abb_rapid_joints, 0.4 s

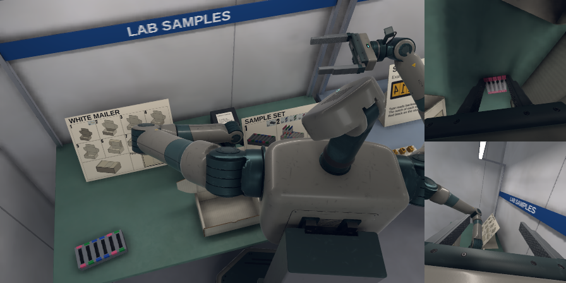R joints 53 39 -30 115 -58 57 -38, 527 -42 562, -7 100 -7, 100 7 4, 128. L joints 49 46 -89 115 62 -99 26, 360 304 16, -29 31 -90, -73 -69 0, 56. Torso joints 904. Base. Camera -359 239 1292, 58 5 -81, 6 -100 -2
T_ROB_R: MoveAbsJ [52.7,38.6,-30.4,114.8,-58.1,57.3,-37.9], vmax, fine, tool0;
T_ROB_R: g_MoveTo 128.0;
T_ROB_L: MoveAbsJ [49.3,46.0,-89.5,114.6,62.5,-99.3,26.3], vmax, fine, tool0;
T_ROB_L: g_MoveTo 55.7;
Set_torso [903.6];
Set_base [0.0,0.0,0.0];

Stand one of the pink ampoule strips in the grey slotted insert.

T_ROB_L: MoveAbsJ [51.5,47.8,-85.5,120.1,67.7,-99.3,27.2], vmax, fine, tool0;
T_ROB_L: g_MoveTo 49.9;
Set_base [0.1,0.0,0.0];
